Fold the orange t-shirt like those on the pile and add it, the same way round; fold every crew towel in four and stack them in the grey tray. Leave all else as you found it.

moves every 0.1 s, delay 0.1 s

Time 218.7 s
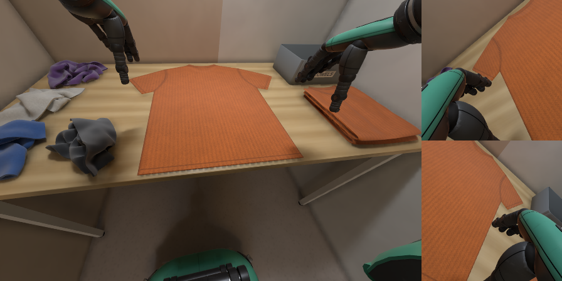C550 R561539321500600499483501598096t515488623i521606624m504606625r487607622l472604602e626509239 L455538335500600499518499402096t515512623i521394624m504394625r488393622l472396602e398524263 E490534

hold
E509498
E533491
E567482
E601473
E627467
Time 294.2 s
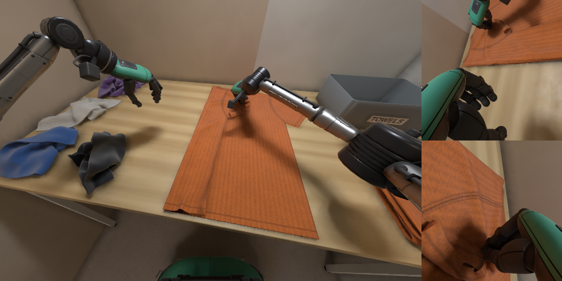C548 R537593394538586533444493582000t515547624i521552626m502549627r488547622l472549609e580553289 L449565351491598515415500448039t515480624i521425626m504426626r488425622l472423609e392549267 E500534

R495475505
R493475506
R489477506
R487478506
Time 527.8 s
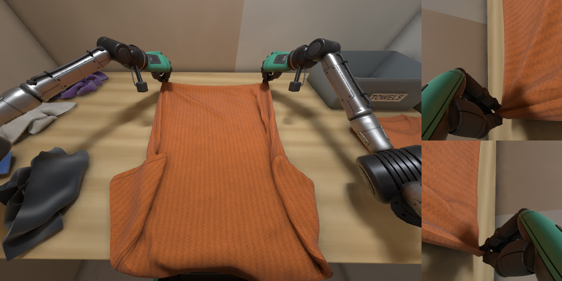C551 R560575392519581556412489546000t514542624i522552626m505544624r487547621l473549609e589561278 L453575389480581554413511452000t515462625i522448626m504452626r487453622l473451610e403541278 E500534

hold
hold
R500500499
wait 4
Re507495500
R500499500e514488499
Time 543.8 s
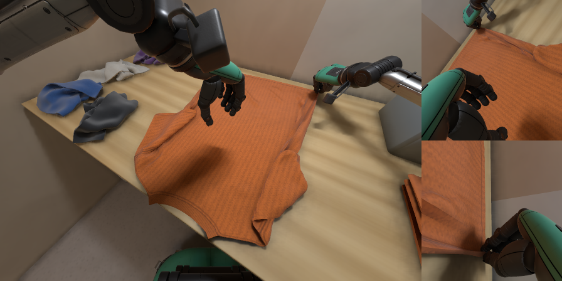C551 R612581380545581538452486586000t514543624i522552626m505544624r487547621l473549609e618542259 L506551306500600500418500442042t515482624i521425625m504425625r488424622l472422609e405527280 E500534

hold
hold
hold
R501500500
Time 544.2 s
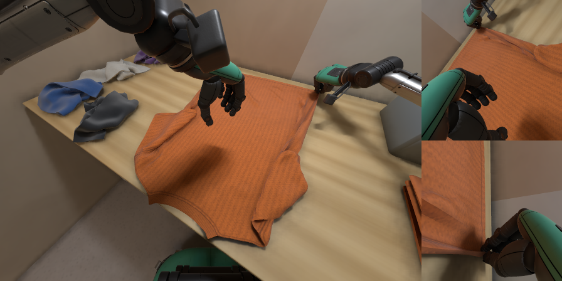C551 R613581379545581538452486586000t514543624i522552626m505544624r487547621l473549609e619542258 L506551306500600500418500442042t515482624i521425625m504425625r488424622l472422609e406527280 E500534

hold
hold
hold
L504500497500502500500t500497500i500503500m500503500r500504500l500504500
L511500495500504500500t500496500i500504500m500504500r500505500l500505500
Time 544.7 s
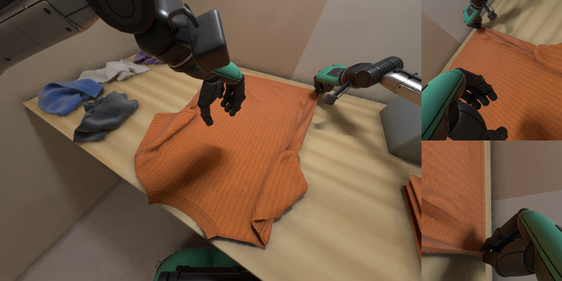C551 R613581379545581538452486586000t514543624i522552626m505544624r487547621l473549609e618542258 L506551306500600500418500442042t515482624i521425625m504425625r488424622l472422609e405527280 E500534

L521500490500507500500t500496500i500504500m500504500
L529501486500510500500t500496500i500501500m500501500
L537502481500513499500t501485497i499507499m500503499
L542504479500515499500t500499500i499500500m500500501
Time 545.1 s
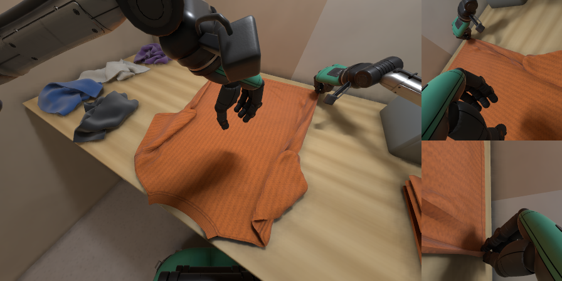C551 R613581379545581538452486586000t514543624i522552626m505544624r487547621l473549609e618542258 L515552302500600500412500452033t515477624i521429625m504429625r488429622l472427609e411527283 E500534

L543505479501517499500t500491498i500505499m500504499
L541507480501517499500t499507502i500498501m500500501e534503512
L539508480500517499500t499505501e532503509
L537510481500517499500i500497501e532505507
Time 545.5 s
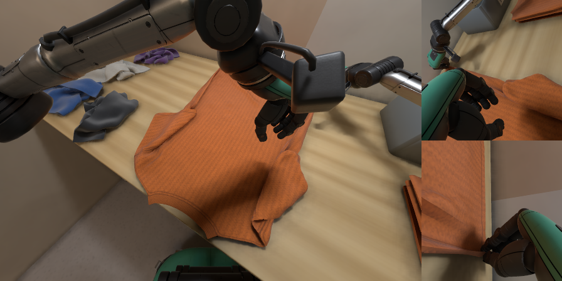C552 R613581379545581538452486586000t514543624i522552626m505544624r487547621l473549609e618541258 L533554293501600500403501474026t515472624i521432625m504431625r488429622l472427609e425528289 E500534

L536511483500517498500e531508506
L534513484500517498500
L531514485501516499500
L529515486501513499500
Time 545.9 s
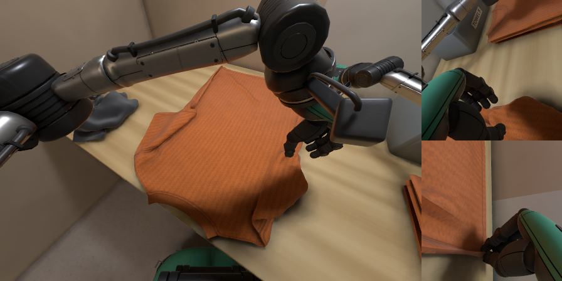C552 R613581379545581538452486586000t514543624i522552626m505544624r487547621l473549609e618542258 L547559286503600500400503498031t515476624i521430626m504430626r488429622l472427609e439531292 E500534

L524520488500508499500
L518522491
L512518494
L507512496
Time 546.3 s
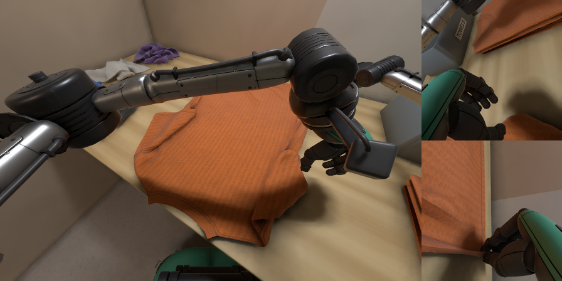C552 R613581379545581538452486586000t514543624i522552626m505544624r487547621l473549609e618541258 L556566282503600499400503508031t515476624i521430626m504430626r488429622l472427609e448535292 E500534

L503505498
hold
hold
L499502499
L498504497500501501500
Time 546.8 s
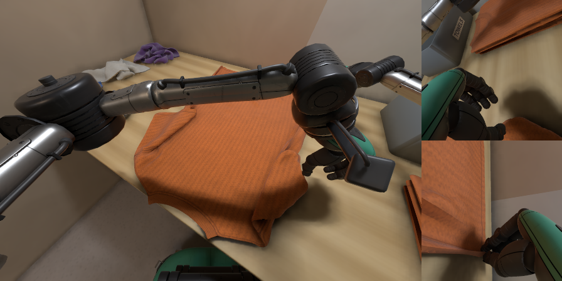C552 R613581379545581538452486586000t514543624i522552626m505544624r487547621l473549609e618541258 L558569281504600500400504508031t515476624i521430626m504430626r488429622l472427609e450537292 E500534

L496507495501503502500
L495510492501504502500
L495512492500505503500
L496513492500505503500
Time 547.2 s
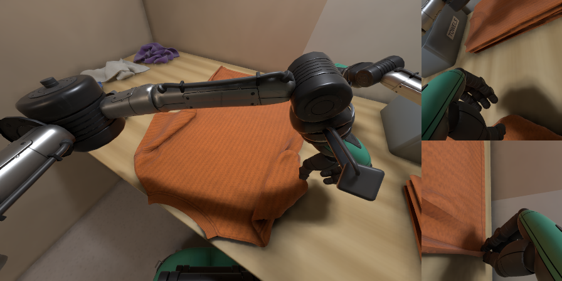C552 R613581379545581538452486586000t514543624i522552626m505544624r487547621l473549609e618541258 L557571280502600500401502511031t515476624i521430626m504430626r488429622l472427609e449538292 E500534

L497513494500506503500
L497513496501505503500e502501499
L498513498501503502500e501501499
L499512499e500503499
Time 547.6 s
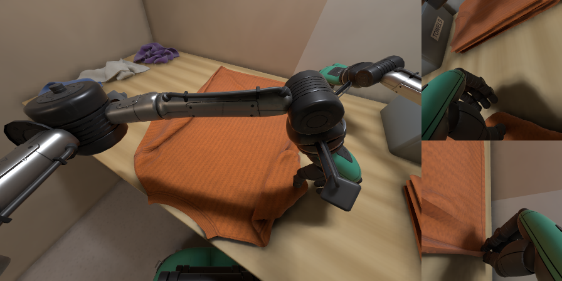C552 R613581379545581538452486586000t514543624i522552626m505544624r487547621l473549609e618541258 L555576277498600500402498518031t515476624i521430626m504430626r488429622l472427609e450539292 E500534

L499512500e499506500
L500510501e499505500
L500507500e500503500
L500504500
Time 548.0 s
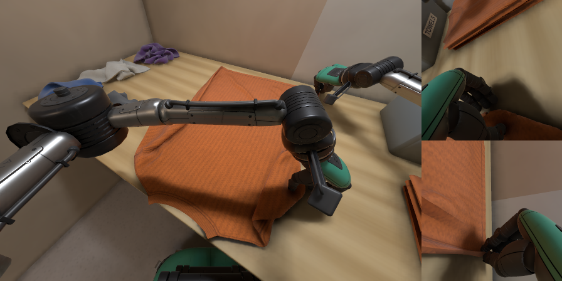C552 R613581379545581538452486586000t514543624i522552626m505544624r487547621l473549609e618542258 L554582277497600501402497520031t515476624i521430626m504430626r488429622l472427609e450541292 E500534

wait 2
Lt501501500
hold
Lt501498500i500503500m500504500r500503500l500503500
L499501500t500496501i500506500m500506500r500505500l500505500
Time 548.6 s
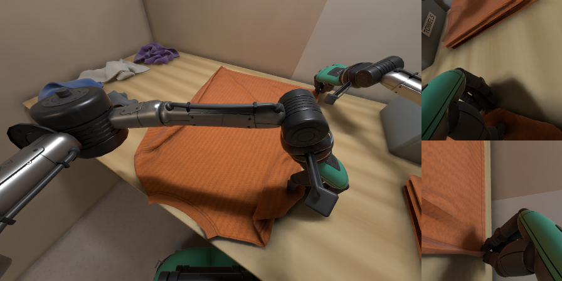C552 R613581379545581538452486586000t514543624i522552626m505544624r487547621l473549609e618542258 L554583277497600501402497520031t515476624i521430626m504430626r488429622l472427609e450541292 E500534

L498501500r500505500l500505500
L498501500t500495500i500506500m500506500r500505500l500505500
L498501500t500493500i500506500m500506500r500505500l500505500
L498501500i500506500m500506500r500505500l500505500
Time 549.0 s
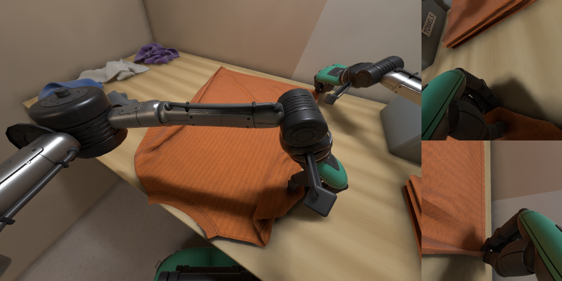C552 R613581379545581538452486586000t514543624i522552626m505544624r487547621l473549609e619542258 L554583277497600501402496520022t515474625i521436626m504436626r488434622l472432609e449541292 E500534

L498501500t501494500i500506500m500506500r500505500l500505500
L498502500t501493499i500506499m500506499r500505500l500505500
L498502501t501492499i500506499m500506499r500505500l500505500
L498502501i500506500m500506500r500505500l501505500
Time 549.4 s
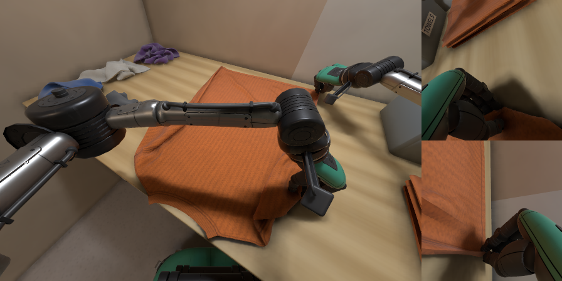C552 R613581379545581538452486586000t514543624i522552626m505544624r487547621l473549609e619542258 L553583277497600501402496520009t515468625i521443626m504444626r488441622l472439609e448541292 E500534

L498502500t500493499m500505500r500505500l501505500
L498502500t500498500i500505500m500506500r500505500l500505500
L498502500t500497499i500503499m500502499r500507500l500506500
L497502500t502480493i499512495m501507496r500506500l500506500
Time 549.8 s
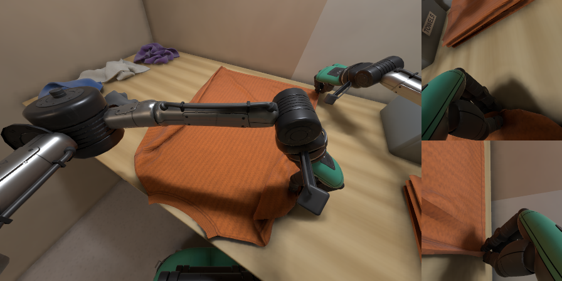C552 R613581379545581538452486586000t514543624i522552626m505544624r487547621l473549609e618542258 L552583277497600501402497520002t515465625i521448626m503448627r488447622l473445609e447541292 E500534

Lt504464483i498519491m501511493
Lt507454474i497524487m502515492
hold
hold
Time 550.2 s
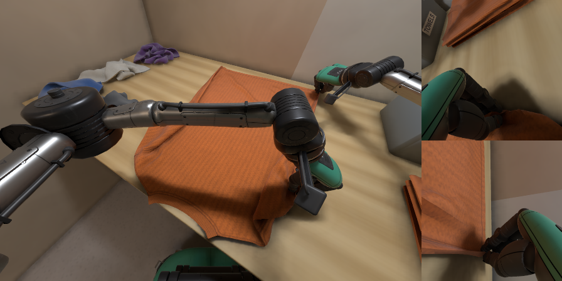C552 R613581379545581538452486586000t514543624i522552626m505544624r487547621l473549609e619542258 L552583277497600501402497520000t515462624i521449626m502451625r488453622l473451609e447542292 E500534

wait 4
R500499500 L499500500
R500498500 L499498500
R500496500 L499495500
R500495500 L499492500
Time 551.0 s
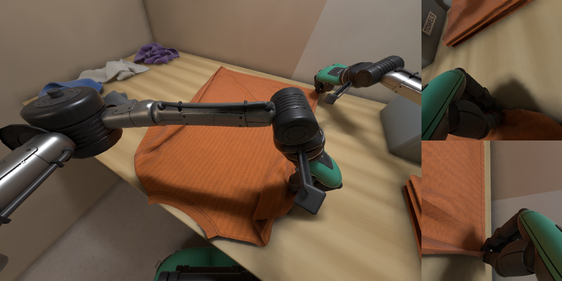C552 R613581379545581538452486586000t514543624i522552626m505544624r487547621l473549609e618541258 L551583277497600501402497520000t515461624i522449626m502451625r488453622l473451609e447541292 E500534

R499493500 L499488501499499499500
R498492501500501500500 L499485501499498498500
R496491501 L497482502
R496490502 L496480502500499498500
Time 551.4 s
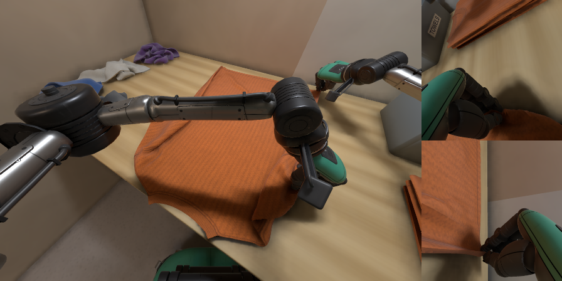C552 R612578379545581538452486587000t514543624i522552626m505544624r487547621l473549609e618541258 L551578278498600500402498518000t515461624i522449626m502451625r488453622l473451609e446540292 E500534

R495489503500501500500 L496479502500498498500
R494489503 L495479503500498498500
R492489504500501500500 L493477504500498498500
R491489505500502500500 L490476505499497497500e487490500
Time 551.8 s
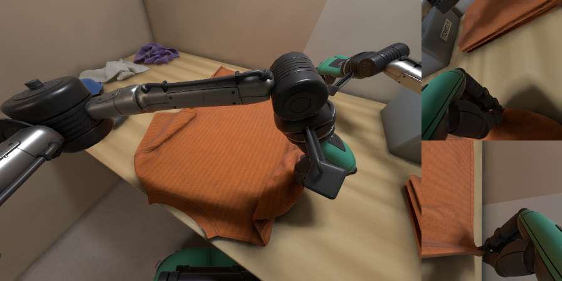C552 R610574381545581538453486587000t514543624i522552626m505544624r487547621l473549609e617540260 L550570279501600500401501516000t515461624i522449626m502451625r488453622l473451609e443538292 E500534

R489490506499502500500 L488477507499497497500
R487490507499502499500 L486478508499497497500
R486491508 L485480509500498497500
R485492508500502500500 L484482509500498496500
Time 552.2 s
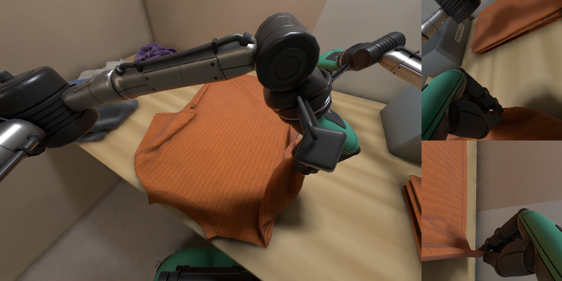C552 R606570383547581536455487589000t514543624i522552626m505544624r487547621l473549609e615539263 L545561282505600499401505512000t515461624i522449626m502451625r488453622l473451609e438534292 E500534

R486493508500502500500 L483487510499497496500
R486494508499502500500 L482490511499497497500
R485496508499502500500 L480492512500497497500
R485496508 L478493512500497497500
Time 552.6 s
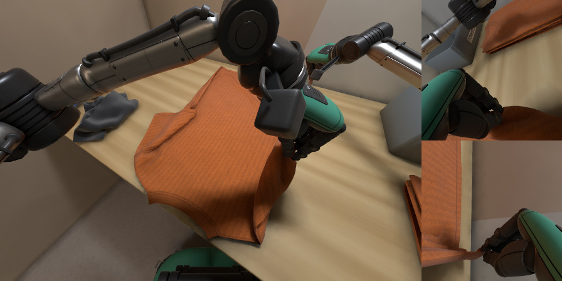C552 R600567386548581534458487590000t514544623i522552626m505544624r487547621l473549609e611539268 L539555286510599499401510508000t515461624i522448626m502451626r488453622l473451609e430535290 E500534

R485497508500502499500t507539475 L478495512500497497500i496527486
R486497508 L480496512499498497500
R489498506500501500500 L483497510499498498500
R492499505500501500500 L486498508500498498500
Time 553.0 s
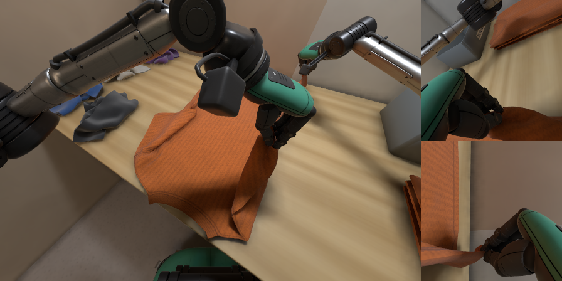C552 R594566390549581532460488591000t514545623i522552626m505544624r487547621l473549609e607539273 L530553291515599499401515504000t515461624i522448626m502451626r488453622l473451609e421537288 E500534

R494500503 L491499505
R496500502 L494499503e493498497
R498499501500500500500
hold
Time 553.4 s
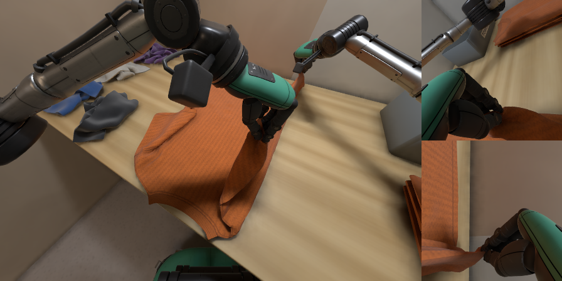C552 R592566391549581532461488591000t514545623i522552626m505545624r487547621l473549609e605539275 L526552293517599500402517503000t515461624i522448626m502451626r488453622l473451609e416538286 E500534

L500500500
R500500499
hold
hold
hold
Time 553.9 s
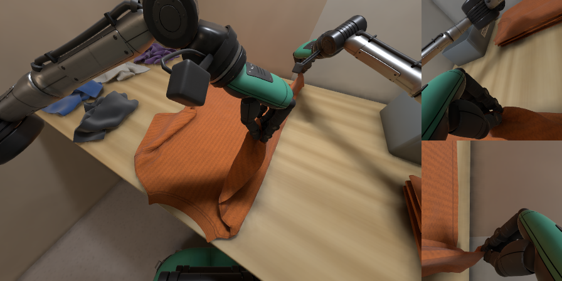C551 R591566391549581532461488591000t514545623i522552626m505545624r487547621l473549609e604539275 L526552294517599500401517503000t515461624i522448626m502451626r488453622l473451609e416538286 E500534

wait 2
R499499500 L499500500500500499500
R498500501 L498502501
R496500502 L495504502500499499500
R495501503500501500500 L493506504500499499500
R493502504 L490508505500499498500
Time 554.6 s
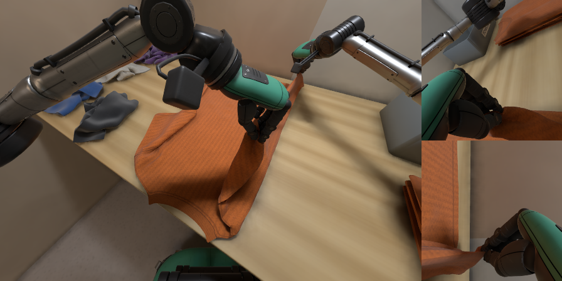C551 R590567392549581532461488591000t514545623i522552626m505545624r487547621l473549609e604539275 L524554294518598500402518502000t515461624i522448626m502451626r488453622l473451609e415539285 E500534

R491503505500501500500 L489509506500499498500
R489503506500501500500 L486511507500499498500
R488504506500502500500 L485513508500499498500
R488505506 L485514509500499497500
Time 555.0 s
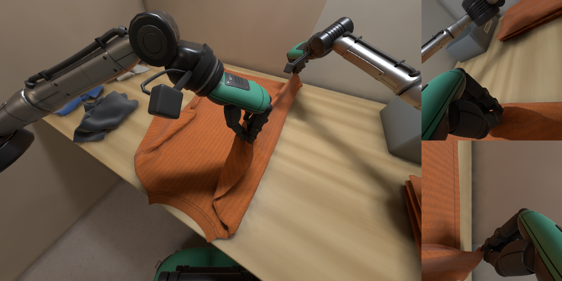C551 R587568394550581530463489592000t514545623i522552626m505545624r487547621l473549609e601539278 L520558297521598500402521501000t515461624i522448626m502451626r488453622l473451609e410542282 E500534

R488505506500501500500e490498507 L485514509500499497500
R488505507500501500500 L484515509500499498500
R488505507 L484515508500499498500
R488507506500501500500 L484516509500499497500
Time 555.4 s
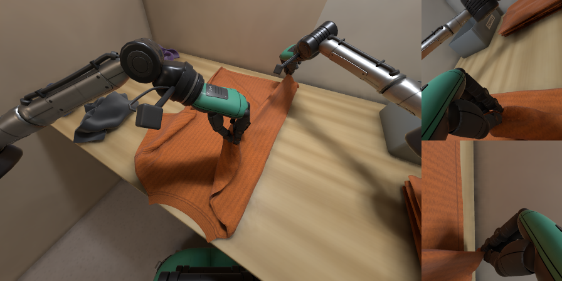C551 R582570397550581529464489593000t514545623i522552626m505545624r487547621l473549609e596539281 L514563300525597500403525500000t515460624i522448626m502451626r488453622l473451609e403547277 E500534

R488508506 L484516509500500497500
R488507506 L484516509500500497500
R489508506500501500500 L485515509500500497500
R490508506 L486514508500500497500
